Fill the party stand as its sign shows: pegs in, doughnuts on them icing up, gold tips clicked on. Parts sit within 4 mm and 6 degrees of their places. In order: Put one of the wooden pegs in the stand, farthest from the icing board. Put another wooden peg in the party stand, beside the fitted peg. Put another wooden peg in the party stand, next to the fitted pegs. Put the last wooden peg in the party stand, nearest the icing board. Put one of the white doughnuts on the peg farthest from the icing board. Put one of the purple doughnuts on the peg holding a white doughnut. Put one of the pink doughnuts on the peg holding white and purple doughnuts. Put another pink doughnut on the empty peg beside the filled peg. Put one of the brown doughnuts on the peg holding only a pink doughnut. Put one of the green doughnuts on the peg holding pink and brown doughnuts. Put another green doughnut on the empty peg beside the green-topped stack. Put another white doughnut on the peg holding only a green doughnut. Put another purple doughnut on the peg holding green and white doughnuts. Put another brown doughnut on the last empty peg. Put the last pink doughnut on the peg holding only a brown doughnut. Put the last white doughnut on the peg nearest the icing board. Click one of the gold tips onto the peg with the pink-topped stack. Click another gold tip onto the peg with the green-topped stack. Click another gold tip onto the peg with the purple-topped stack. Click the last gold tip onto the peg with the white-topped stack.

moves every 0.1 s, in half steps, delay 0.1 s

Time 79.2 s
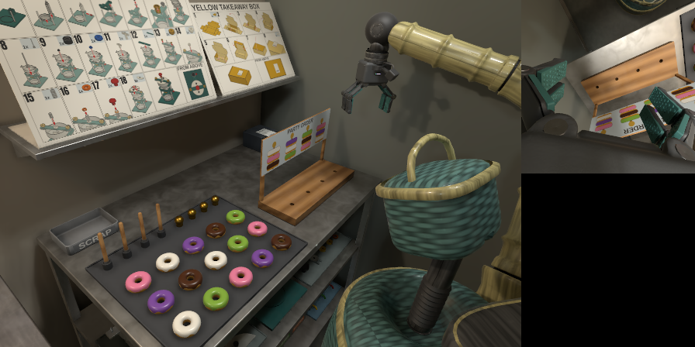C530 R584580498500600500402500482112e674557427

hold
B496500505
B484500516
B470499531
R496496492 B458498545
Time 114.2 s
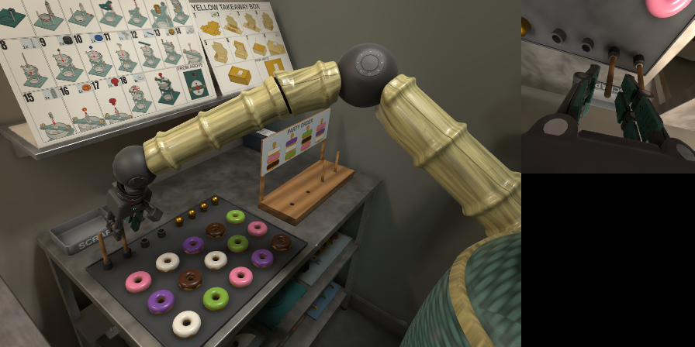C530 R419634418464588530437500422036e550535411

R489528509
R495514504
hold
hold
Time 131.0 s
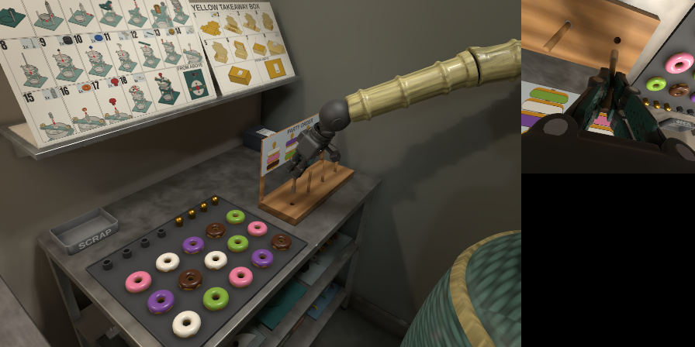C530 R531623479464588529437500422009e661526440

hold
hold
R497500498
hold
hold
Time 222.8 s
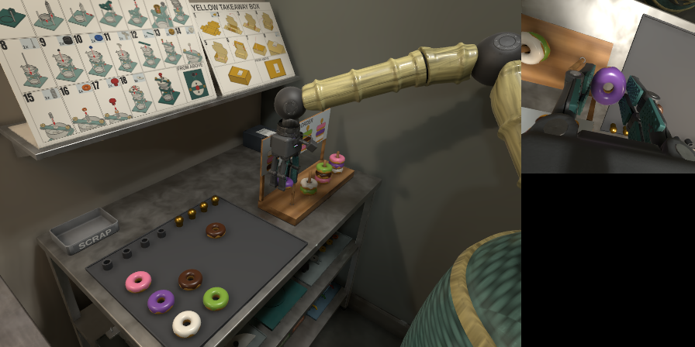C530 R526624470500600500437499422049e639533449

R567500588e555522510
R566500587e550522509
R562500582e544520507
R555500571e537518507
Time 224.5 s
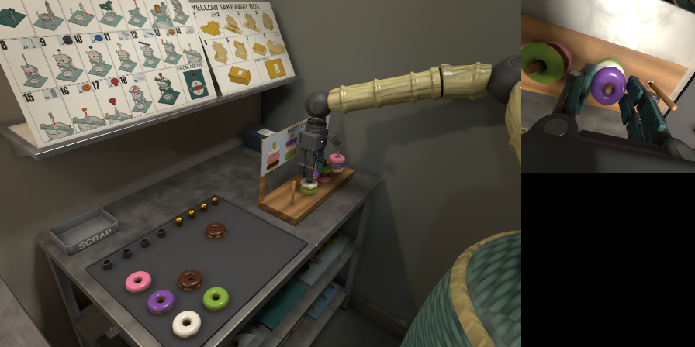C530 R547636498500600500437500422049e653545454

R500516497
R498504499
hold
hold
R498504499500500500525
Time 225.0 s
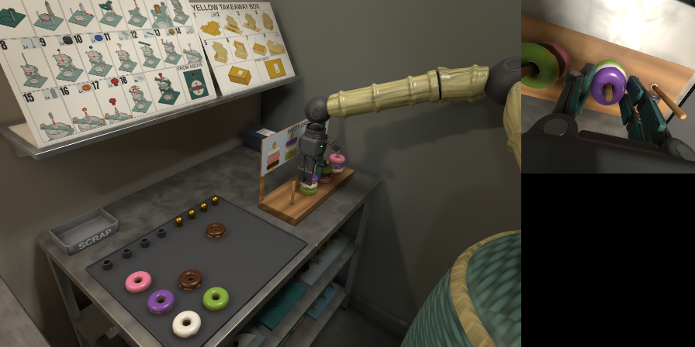C530 R547638498500600500437500422049e653545454

hold
hold
hold
hold
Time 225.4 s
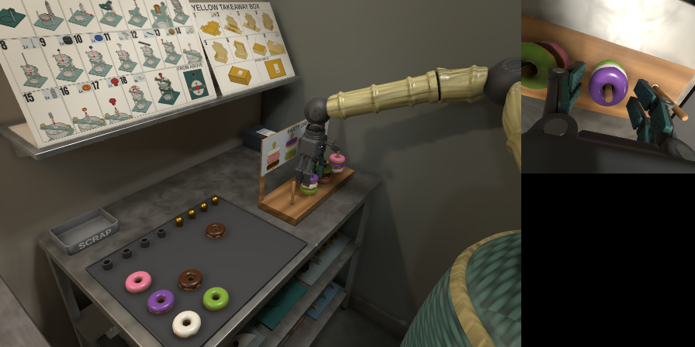C530 R547639497500600500437500422074e653545454

hold
R500486500
R500464500
R493448490e504482491
R480442473e497478488
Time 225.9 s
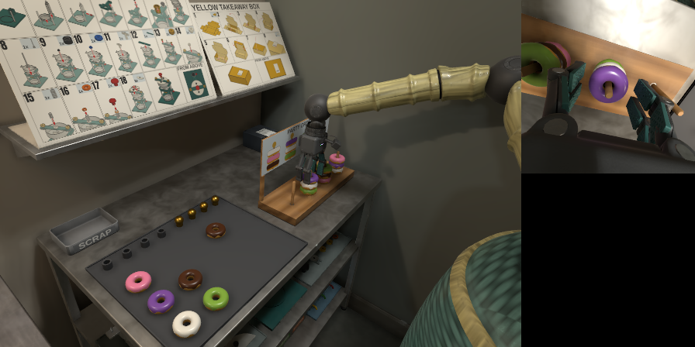C530 R547634497500600500437500422074e653543453

R462454453e482472487
R447472430e467472488
R436484417e457472488
R434494413e449476488
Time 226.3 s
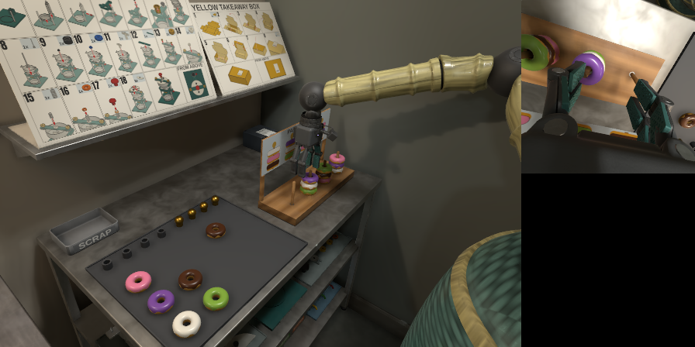C530 R539626488500600500437500422074e650538451

R434500413e447478489
R433500412e444480489
R433500415e441480490
R432502417e437482489
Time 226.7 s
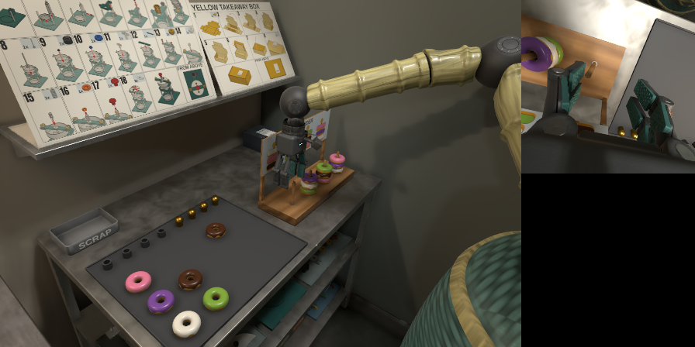C530 R524625469500600500437501422074e637533448

R426508422e428488487
R419514434e418496488
R410522447e408506491
R405530461e404518493
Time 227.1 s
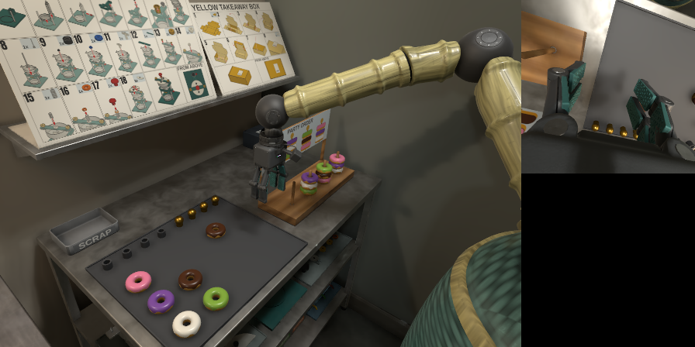C530 R508626452500600500437501422074e621530445

R403538477e403528494
R403544487e403536494
R409548493e409540493
R420552494e420542494
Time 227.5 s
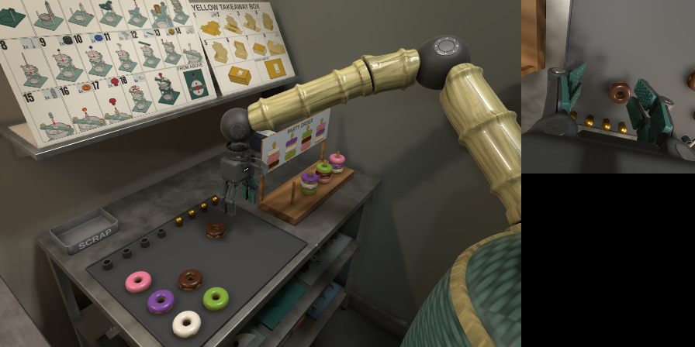C530 R486634446501600500437500422074e599535444

R441550497e440538498
R467542498
R487528501
hold
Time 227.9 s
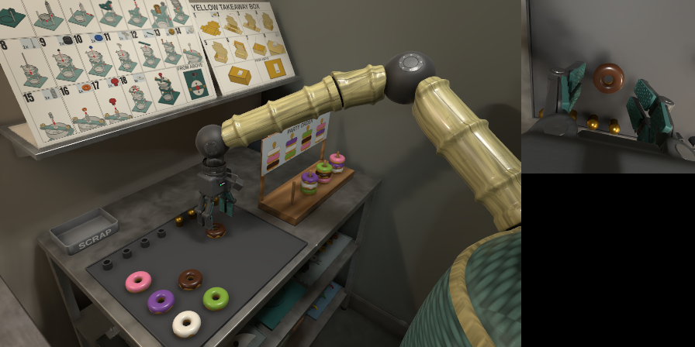C530 R473645445501600500437500422074e584543443

hold
hold
R500500500
R500510500
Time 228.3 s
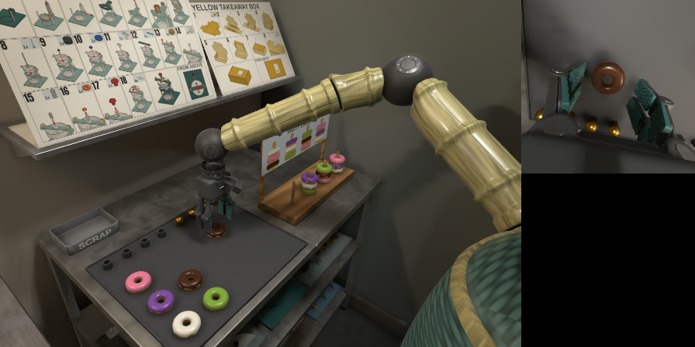C530 R473647445500600500437500422074e584544443

R500528500
R500538500
R500536500
R500524500e497518508
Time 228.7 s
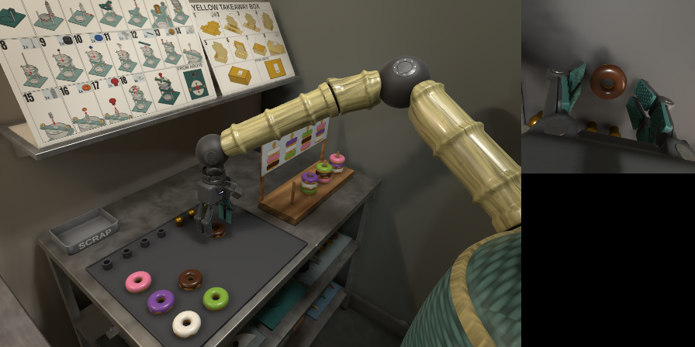C530 R473653445500600500437500422074e582546444

R500510500e501512506
R500502500
hold
hold
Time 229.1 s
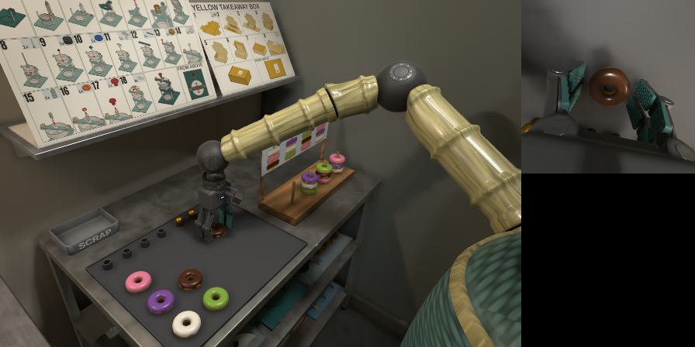C530 R473655445500600500437500422074e582548444

R500500500500502500474
hold
R500498500500500500500
hold
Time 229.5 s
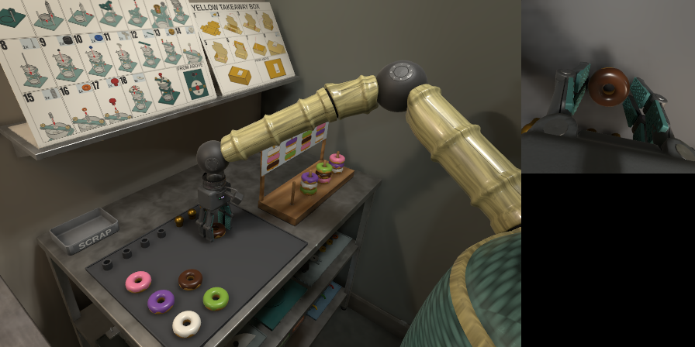C530 R473655445500600500437500423054e582548444

hold
hold
R498490499
R500474500
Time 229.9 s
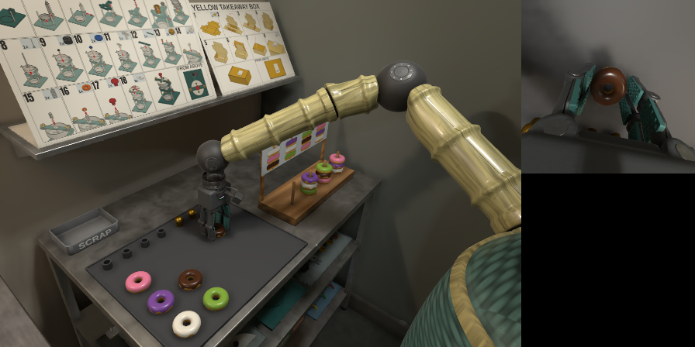C530 R473655445500600500437500422049e582548444

R510452500
R523432502e538464498
R545426505e558458502
R569434510e577456506
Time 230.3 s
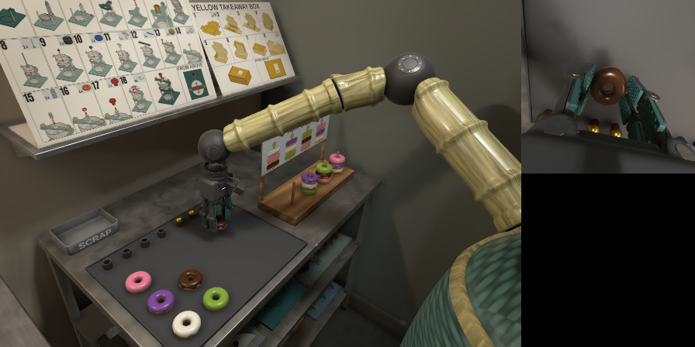C530 R476643446500600500437500423049e590540444

R584444514e587460509
R591452514e595464509
R593458518e596472507
R595462526e596478507
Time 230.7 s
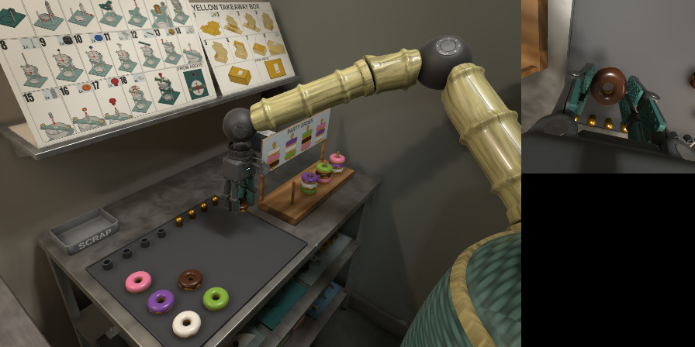C530 R495631448499600500437500422049e611532445

R592470539e593486508
R586478552e586498510
R578486563e578508512
R571492576e568514512
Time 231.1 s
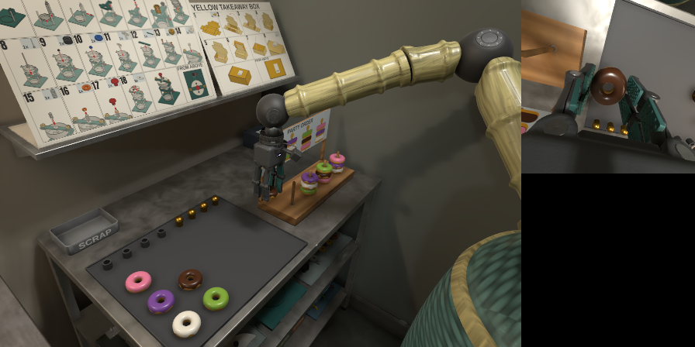C530 R514625458499600500437500422049e630531447

R564498578e558516512
R556500572e549518511
R544500559501498498500e536514508
R530500541e524510505
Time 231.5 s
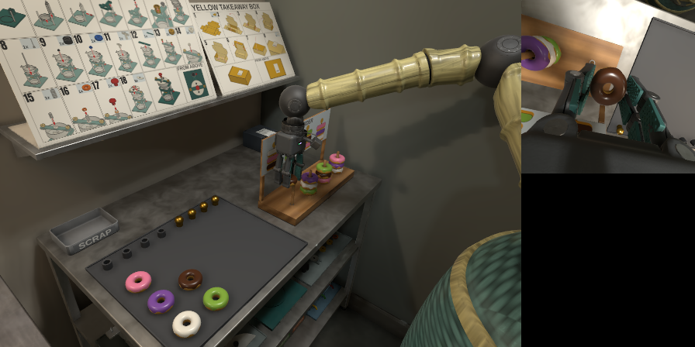C530 R528624474500600500437500422049e642534449

R517500524
hold
hold
hold
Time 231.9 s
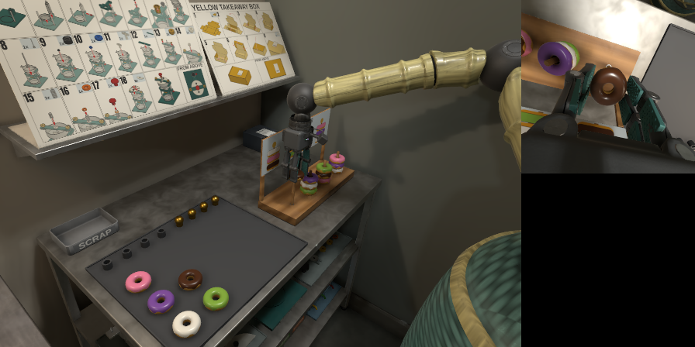C530 R532624478500600500438500422049e644535450

hold
R498512499
R497526498
R497538498
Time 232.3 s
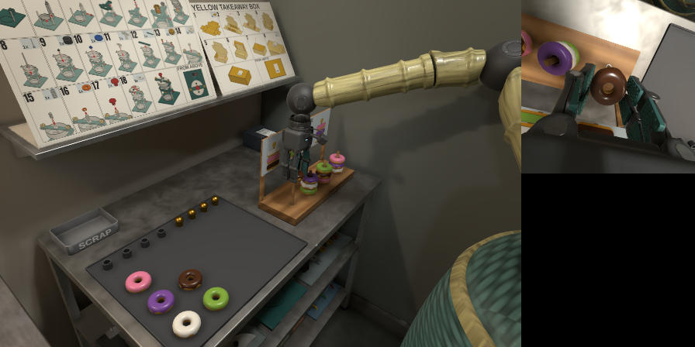C530 R531626478500600500437500422049e643536450

R500544497
R501554498e495524514
R500564500e494530518
R500566500
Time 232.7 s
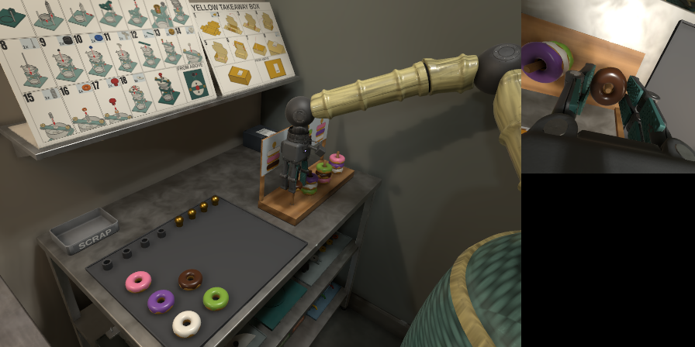C530 R531635478501600500438501422049e641539452

R500558500
R500542497
R500528500
R500512500
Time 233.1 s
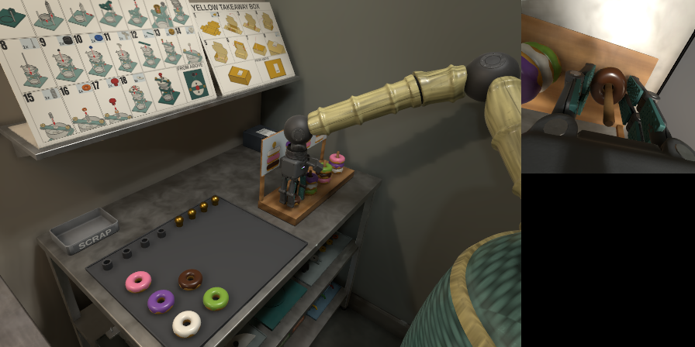C530 R531648478501600500438500422049e639543455

hold
hold
R500502500500500500525
hold
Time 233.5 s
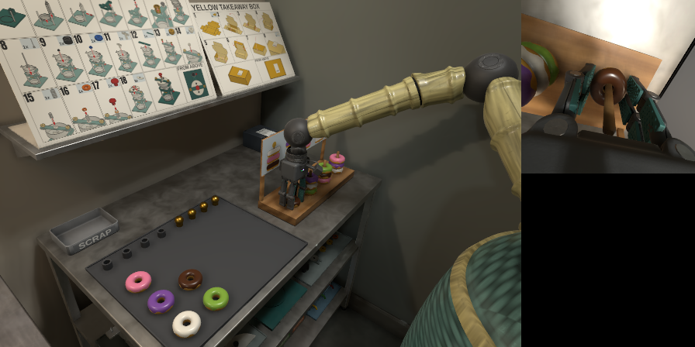C530 R531650478500600500438500422049e638544455

hold
hold
hold
hold
R498486499e507500500
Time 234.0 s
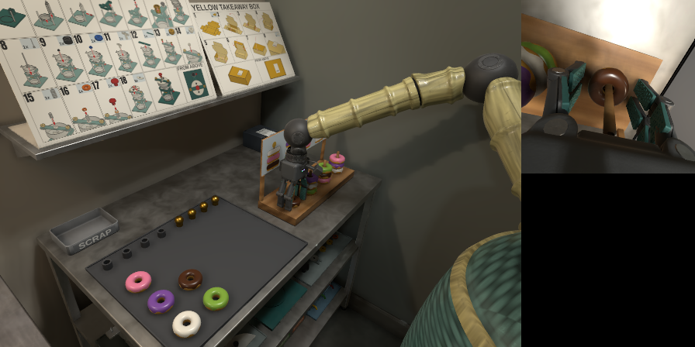C530 R531650478500600500438500422074e638544455

R498464499e511492495
R500440500e514478488
R500418500e516468482
R494414491e511466481
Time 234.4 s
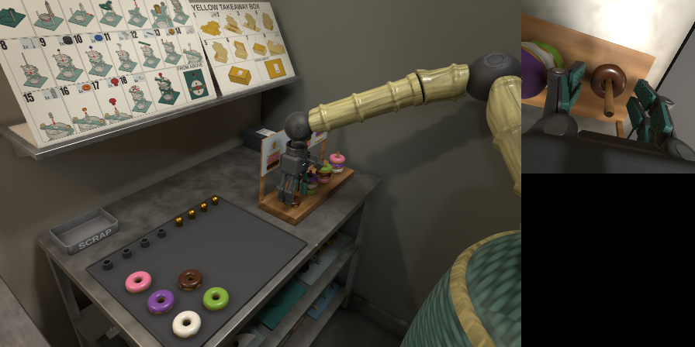C530 R531643478500600500438500422074e640542454

R485428479e498470482
R468450459e480472483
R451468435e460472484
R440482420e447474484
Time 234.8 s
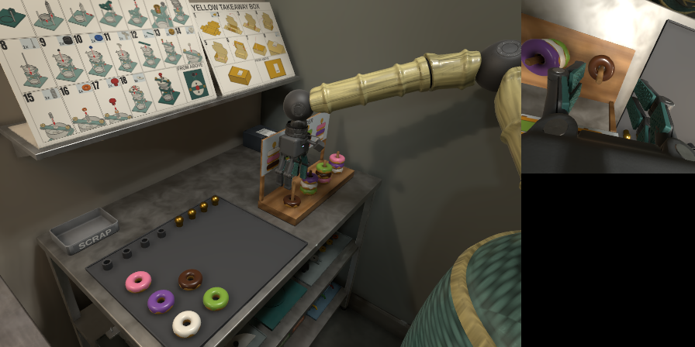C530 R526626472500600500437500422074e637533449

R436496417e440480484
R434502418e434484485
R430504420e430486484
R426506425e426490483
